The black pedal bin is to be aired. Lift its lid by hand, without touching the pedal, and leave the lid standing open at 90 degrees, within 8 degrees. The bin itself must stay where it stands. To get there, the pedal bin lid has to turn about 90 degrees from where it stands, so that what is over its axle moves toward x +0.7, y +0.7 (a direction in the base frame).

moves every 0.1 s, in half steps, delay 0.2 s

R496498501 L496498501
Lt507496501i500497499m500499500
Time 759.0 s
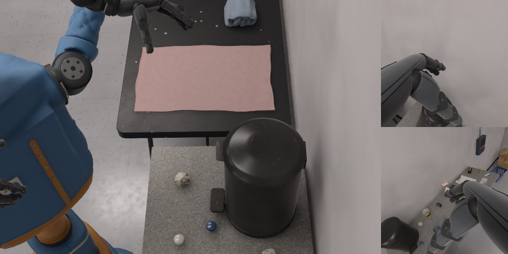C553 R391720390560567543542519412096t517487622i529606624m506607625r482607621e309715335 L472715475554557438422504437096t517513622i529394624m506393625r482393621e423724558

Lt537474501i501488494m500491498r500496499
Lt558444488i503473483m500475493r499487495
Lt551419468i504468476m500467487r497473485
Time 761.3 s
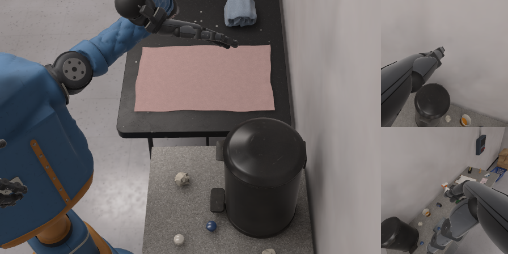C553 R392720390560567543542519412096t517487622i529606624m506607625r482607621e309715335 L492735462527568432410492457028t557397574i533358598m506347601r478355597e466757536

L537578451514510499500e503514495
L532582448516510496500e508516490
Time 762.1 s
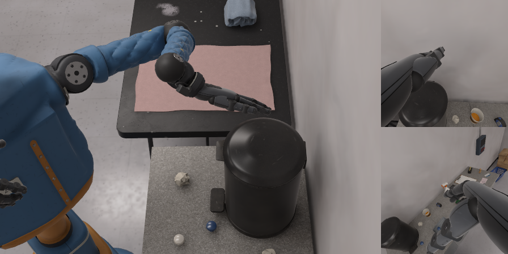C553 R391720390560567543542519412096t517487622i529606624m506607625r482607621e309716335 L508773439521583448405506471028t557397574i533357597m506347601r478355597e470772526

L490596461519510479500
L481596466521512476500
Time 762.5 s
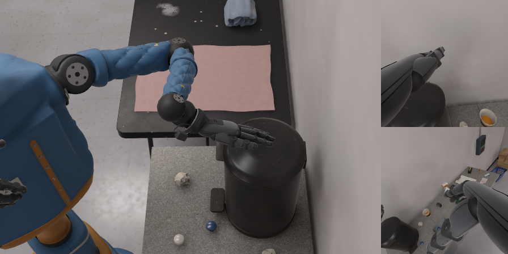C553 R391720390560567543542519412096t517487622i529606624m506607625r482607621e309715335 L508795431530586459405523480028t557397574i533357597m506347601r478355597e470783520

L453588477515516471500
L442582484513518470500
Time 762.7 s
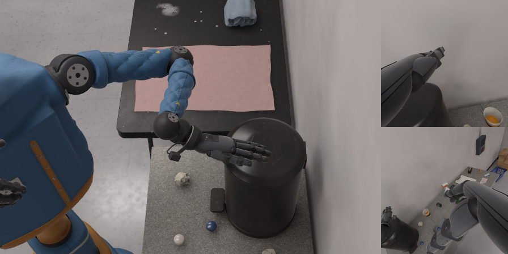C553 R391720390560567543542519412096t517487622i529606624m506607625r482607621e309715335 L505805427536586464407534488028t557397574i533357597m506347601r478355597e469789518

L434578490511520470500
L423574499508520473500
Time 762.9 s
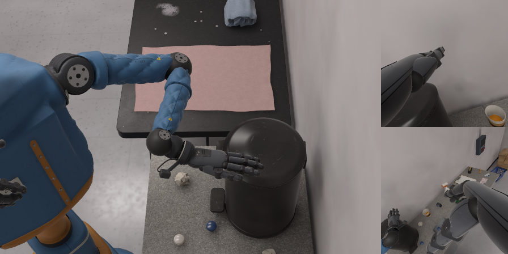C553 R391720390560567543542519412096t517487622i529606624m506607625r482607621e309715335 L500815425543584466411545496028t557397574i533357597m506347601r478355597e466794518

L419570506506520474500
L418568517504520476500e472528519
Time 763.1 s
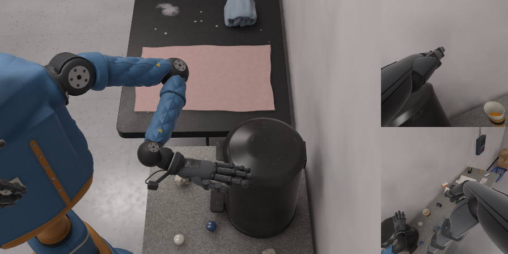C553 R391720390560567543543519412096t517487622i529606624m506607625r482607621e309715335 L493823424550580466416554505028t557397574i533357597m506347601r478355597e463799519

L418564527503520481500
L423560540502518485500
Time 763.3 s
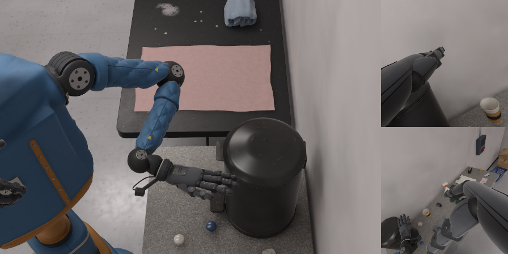C553 R391720390560567543543519412096t517487622i529606624m506607625r482607621e309715335 L484831425555575464422562512028t557397574i533357597m506347601r478355597e460802521

L429560553503516487500
L441558567503514489500
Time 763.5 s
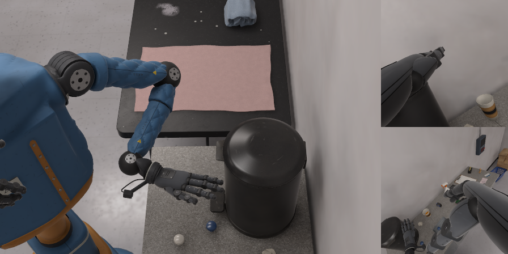C553 R391720390560567543543519412096t517487622i529606624m506607625r482607621e309715335 L475838428557572460428567518028t557397574i533357597m506347601r478355597e456804525

L455556575504510493500
L470552584507504494500e492478533
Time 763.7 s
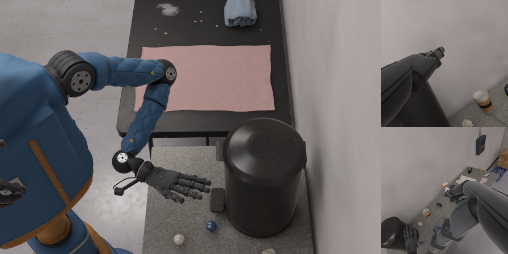C553 R391720390560567543543519412096t517487622i529606624m506607625r482607621e309715335 L468845434558570458432570523028t557397574i533357597m506347601r478355597e453803529

L484548591507500494500
L495542596509498494500
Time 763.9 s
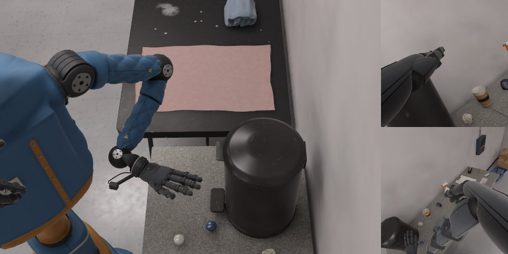C553 R391720390560567543543519412096t517487622i529606624m506607625r482607621e309715335 L464851443558569457435571527028t557397574i533357597m506347601r478355597e452801533

L504534598509496496500
L509526593509494496500
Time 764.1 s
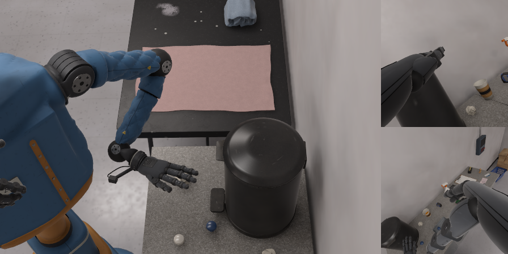C553 R391720390560567543543519412096t517487622i529606624m506607625r482607621e309716335 L463856453560569459437572528028t557397574i533357597m506347601r478355597e452798537

L511518584509494494500
L510510565507496494500
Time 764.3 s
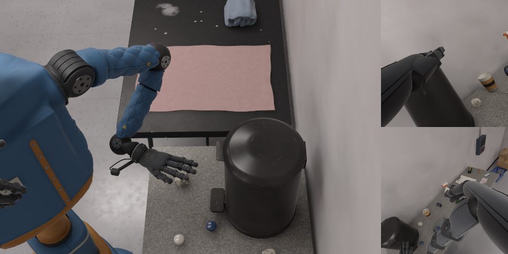C553 R391720390560567543543519412096t517487622i529606624m506607625r482607621e309716335 L464860464562569462438572530028t557397574i533357597m506347601r478355597e451794540

L507504544
L502502522501498498500
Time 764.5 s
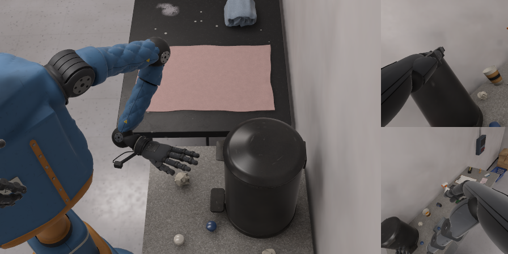C553 R391720390560567543543519412096t517487622i529606624m506607625r482607621e309716335 L465862473564569465439573531028t557397574i533357597m506347601r478355597e451792541

L498498507
hold
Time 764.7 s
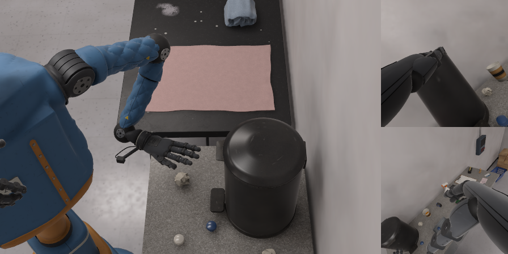C553 R391720390560567543543519412096t517487622i529606624m506607625r482607621e309716335 L466862477565568466439573531028t557397574i533357597m506347601r478355597e451791542

hold
hold
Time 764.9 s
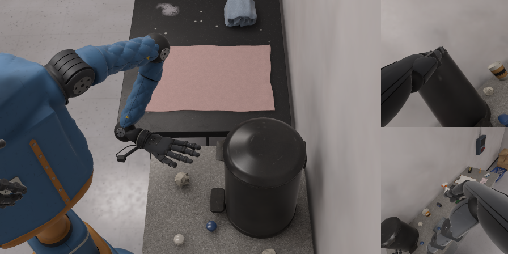C553 R391720390560567543542519412096t517487622i529606624m506607625r482607621e309716335 L466862477565568466439573531028t557397574i533357597m506347601r478355597e451791542

hold
L496496501
L494496501
hold
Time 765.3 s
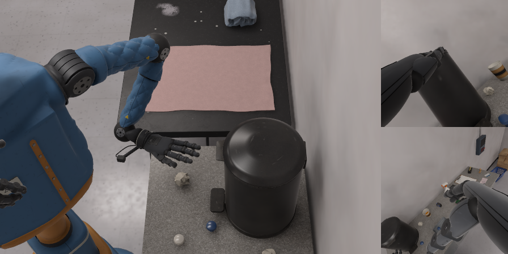C553 R391720390560567543542519412096t517487622i529606624m506607625r482607621e309716335 L466862477565568467439573531028t557397574i533357597m506347601r478355597e451791542

hold
L500498500
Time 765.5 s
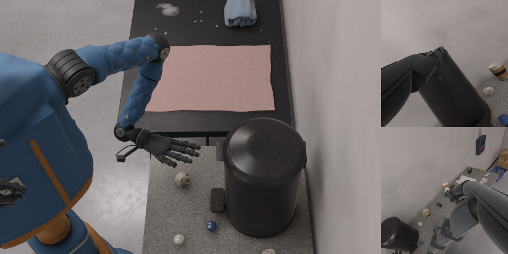C553 R391720390560567543543519412096t517487622i529606624m506607625r482607621e309716335 L466862477565568467439573531028t557397574i533357597m506347601r478355597e451791542

L519496493
L542496487
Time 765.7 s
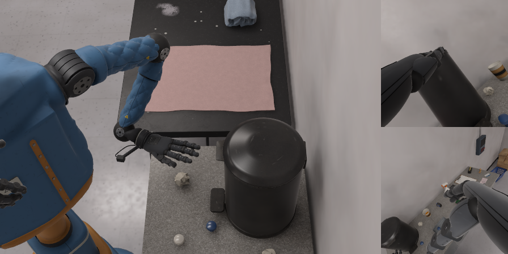C553 R391720390560567543542519412096t517487622i529606624m506607625r482607621e309716335 L466862477565568467439573531028t557397574i533357597m506347601r478355597e451791542

L552496485
L550496485
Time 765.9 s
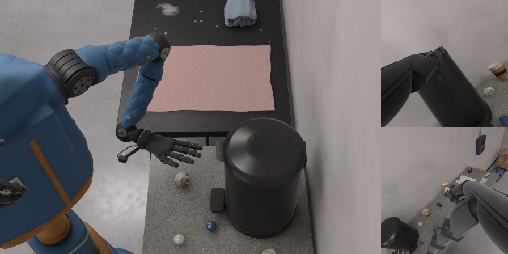C553 R391720390560567543542519412096t517487622i529606624m506607625r482607621e309716335 L470862475565568467439573531028t557397574i533357597m506347601r478355597e453790541

L540496486
L528496489
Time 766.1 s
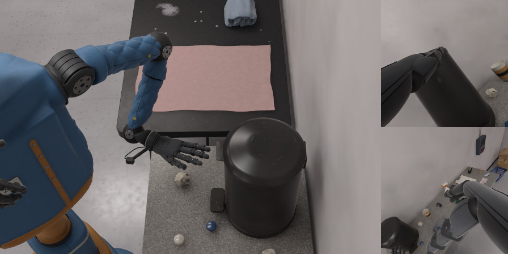C553 R391720390560567543542519412096t517487622i529606624m506607625r482607621e309716335 L476862474565568467439573531028t557397574i533357597m506347601r478355597e454789541

L519492493
L511488495500500500500
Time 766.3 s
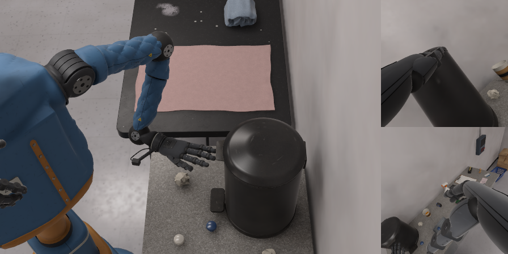C553 R391720390560567543542519412096t517487622i529606624m506607625r482607621e309716335 L480862472565568467439573531028t557397574i533357597m506347601r478355597e455788540

L501480498
L498472499
